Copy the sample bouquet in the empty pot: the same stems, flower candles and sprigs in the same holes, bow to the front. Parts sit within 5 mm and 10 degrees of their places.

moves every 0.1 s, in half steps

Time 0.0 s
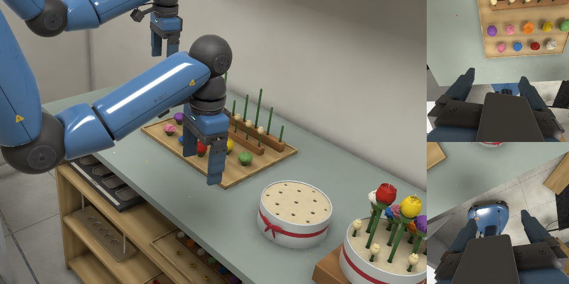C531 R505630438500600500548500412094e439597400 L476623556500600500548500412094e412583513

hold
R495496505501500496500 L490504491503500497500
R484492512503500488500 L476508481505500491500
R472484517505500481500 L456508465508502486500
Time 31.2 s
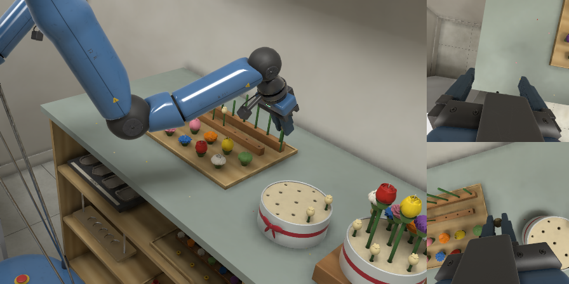C531 R561644506539587531563500422017e466620466 L407638593527591531568504427094e347628525

R550494402
R550496402
R549500404
R545508413
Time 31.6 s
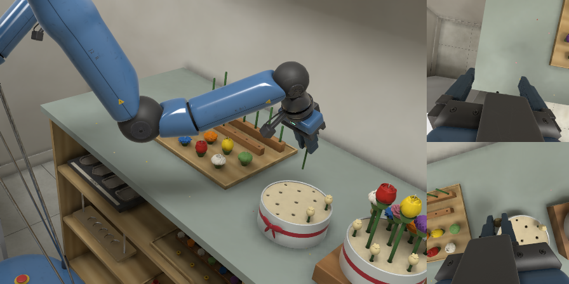C531 R572643485539587531563500422017e474616459 L407639593527591531568504427094e347628525

R532520438
R518526464
R506518485
hold
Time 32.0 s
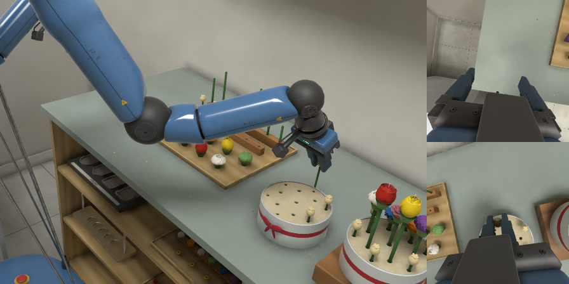C531 R577648475539587531563500422017e476615456 L408638593527591531568504427094e347628525

hold
hold
R500508500501500498500
R500518500501500496500
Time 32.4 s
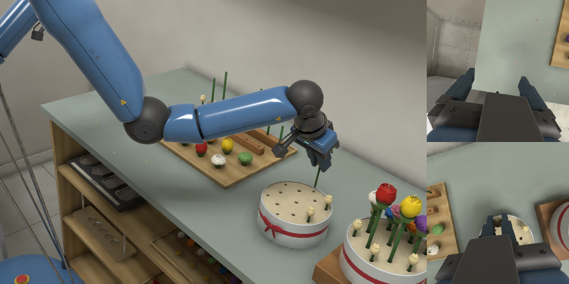C531 R577648476540586531563499422017e476615456 L407639593527591531568504427094e347628525

R498520499
R498518499
R500520500
R500528500
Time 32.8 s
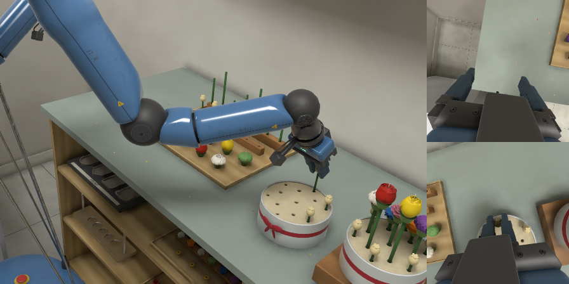C531 R577653475541586531563499422017e474616456 L407638593527591531568504427094e347628525

R500534500
R500536500
R500534500
R500526500
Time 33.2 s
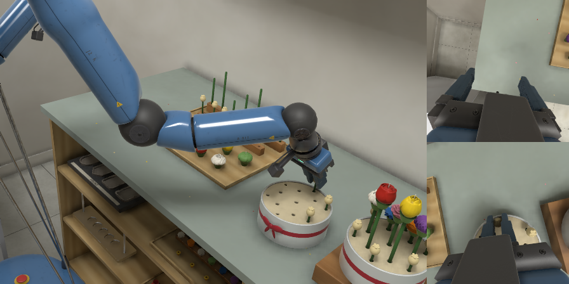C531 R577661476540586532563499422017e474616456 L408638593527591531568504427094e347628525

R498512499
R498504499
hold
hold
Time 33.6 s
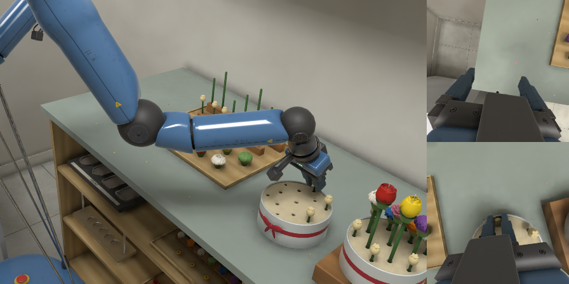C531 R577662476541586532563499422017e473617456 L407638593527591531568504427094e347628525

R500502500500500500510
R500502500500500500509
hold
hold
hold
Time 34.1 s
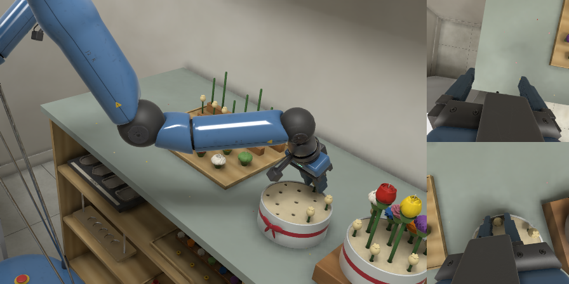C531 R577663476541586532563499422027e473617456 L408639593527591531568504427094e347628525

hold
hold
hold
hold
hold
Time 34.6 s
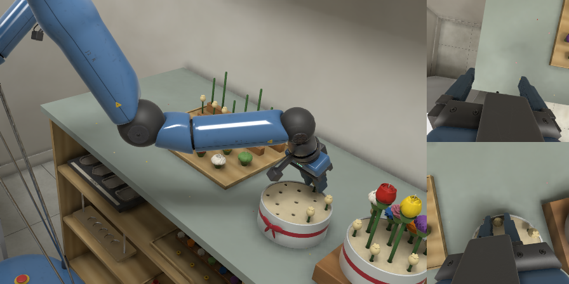C531 R577662476541586532563499422026e473617456 L407638593527591531568504427094e347628525

R500474500
R498450501
R489444516
R478450535500498500508
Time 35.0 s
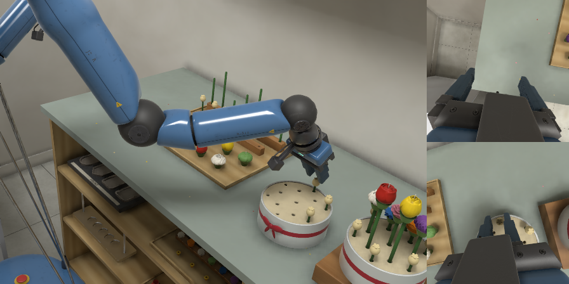C531 R576654477541586531563499422026e473617456 L408638593527591531568504427094e347628525

R463466560
R449482581499500502500
R442494590
R442500592
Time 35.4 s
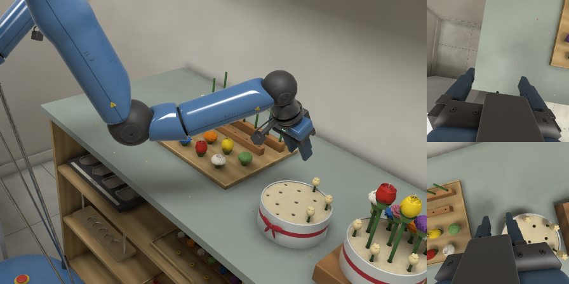C531 R566649493540586531563499422034e466620461 L407639593527591531568504427094e347628525

R442506592
R442508590
R442510590
R444510590
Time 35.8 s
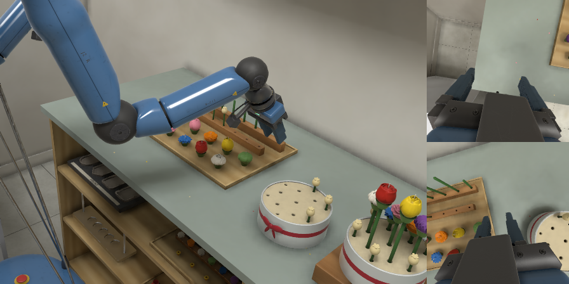C531 R553651513540586531563499422034e458623466 L407638593527591531568504427094e347628525

R442512590501500502500
R442512590
R442512590
R442512590
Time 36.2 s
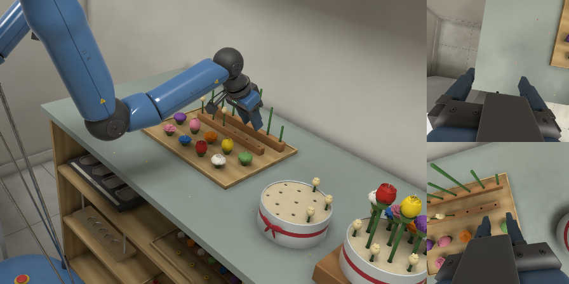C531 R540654533540586531563499422034e452624471 L407639593527591531568504427094e347628525

R444512590
R444512590
R443512588
R446510583
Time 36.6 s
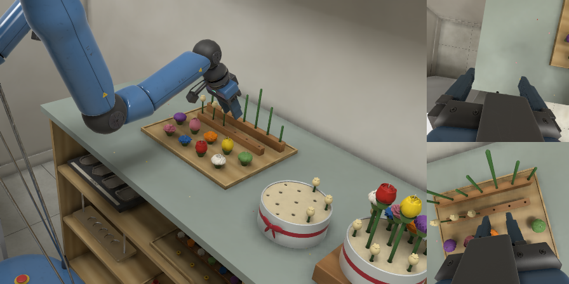C531 R527656552540586531563499422034e450623477 L407639593527591531568504427094e347628525

R457508567
R468506547
R485502525
hold
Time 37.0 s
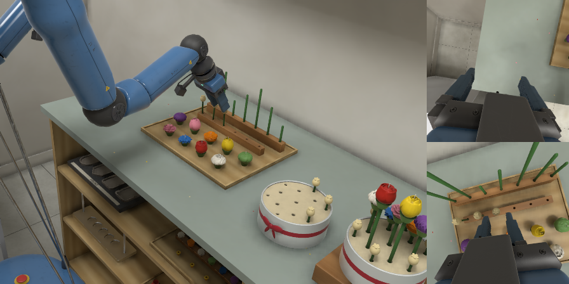C531 R520658563540586531563499422034e449622482 L407639593527591531568504427094e347628525

R501500498499500502500
hold
hold
R508516508
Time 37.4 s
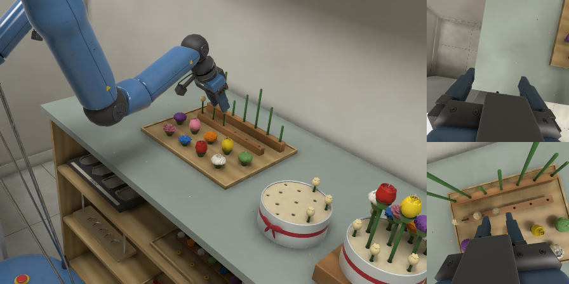C531 R520658563539587531563500422034e450621482 L408639593527591531568504427094e347628525

R518532517
R522534518
R519530515
R510518509
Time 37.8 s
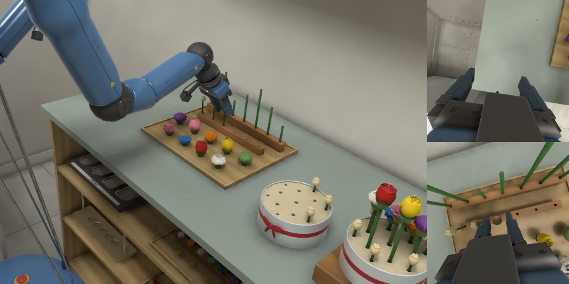C531 R524665567539587531563500422034e452620486 L408639593527591531568504427094e347628525

hold
hold
R499498498500500500466
hold
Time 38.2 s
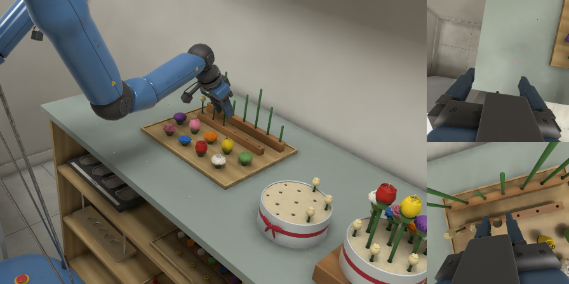C531 R524665567539587531563500422034e453619486 L407638593527591531568504427094e347628525

R500500500
hold
hold
hold
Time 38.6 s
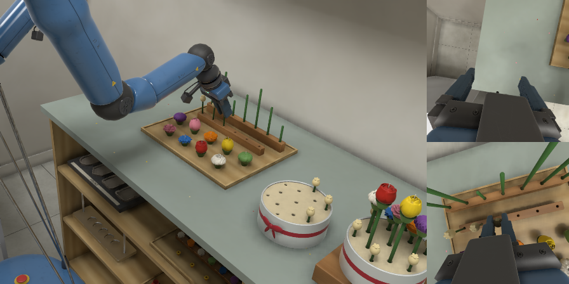C531 R524665567539587531563500422017e453619486 L407639593527591531568504427094e347628525

hold
hold
R500476500
R501452496
R505444483
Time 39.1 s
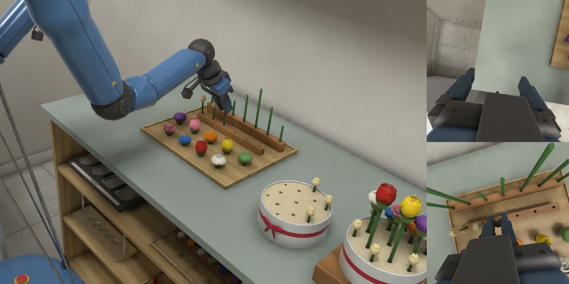C531 R525660567539587531563500422017e453619486 L408639593527591531568504427094e347628525

R508446465
R513456437
R520466414
R523476403
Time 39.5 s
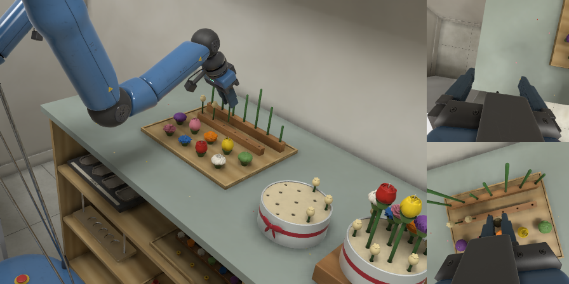C531 R527651554539587531563500422017e452622480 L407639593527591531568504427094e347628525

R523480401
R523486401
R523488401
R523488401
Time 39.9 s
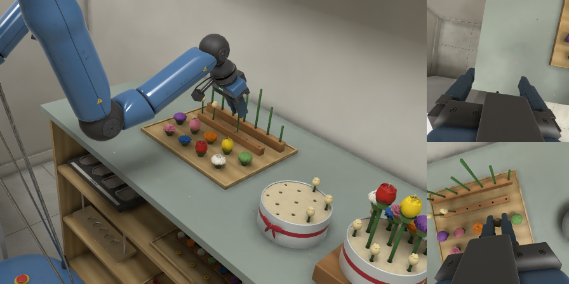C531 R533647532539587532563500422017e449625470 L407639593527591531568504427094e347628525

R523490401
R523492401500500500500
R523494401
R523492401
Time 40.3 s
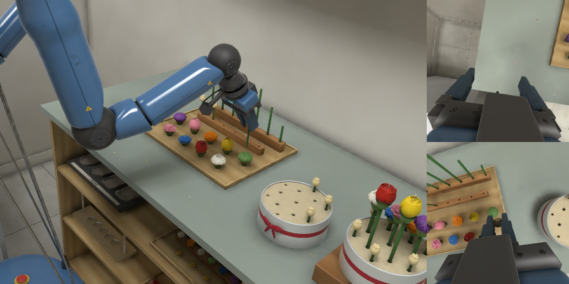C531 R538645510539586532563500422017e448626463 L407638593527591531568504427094e347628525

R521494400
R523494401
R523494401
R523496401
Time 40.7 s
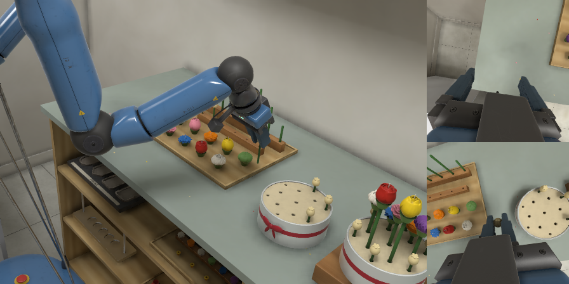C531 R543644488539586532563500422017e449626458 L407639593527591531568504427094e347628525

R523498401
R524498399499500502500
R523500401
R522504404
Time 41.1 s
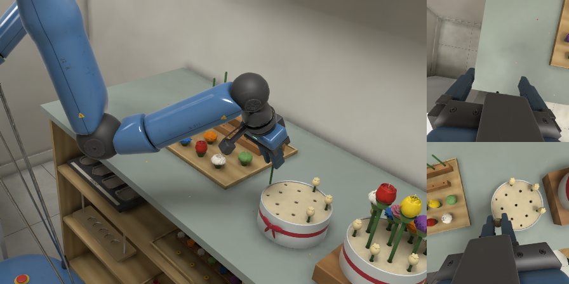C531 R548643469538587532563501423017e453625453 L407639593527591531568504427094e347628525

R520510414
R513518439
R508524465
R504516487
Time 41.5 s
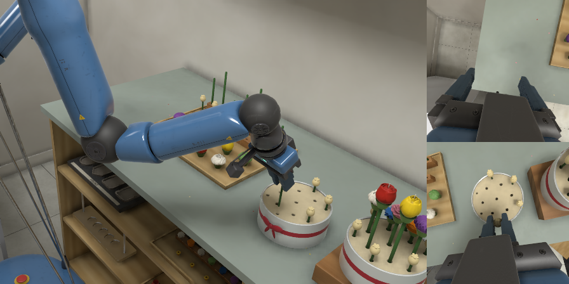C531 R552647452538587532563501423017e456624449 L408638593527591531568504427094e347628525

hold
hold
hold
R498508499
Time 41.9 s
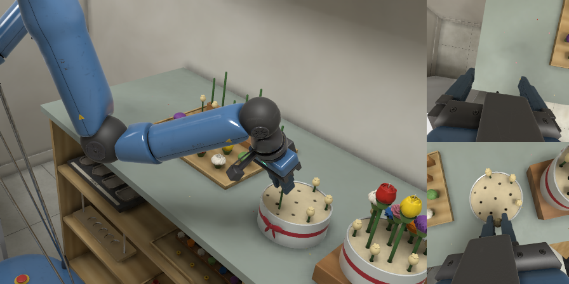C531 R552648452538587532563501422017e456624449 L407639593527591531568504427094e347628525

R498516499498500501500
R498518499
R500518500
R500524500
